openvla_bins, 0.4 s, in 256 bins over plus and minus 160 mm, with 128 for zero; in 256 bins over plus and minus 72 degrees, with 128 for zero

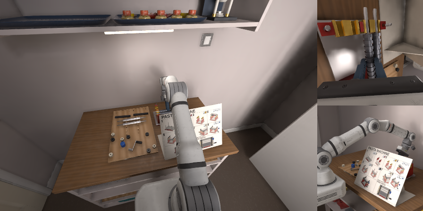R 73 29 923, 11 99 13, 16 11 -98, 21. Base. Camera 1608, 0 -74 -67

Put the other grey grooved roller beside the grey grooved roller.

126 112 120 128 128 128 84 128 128 128
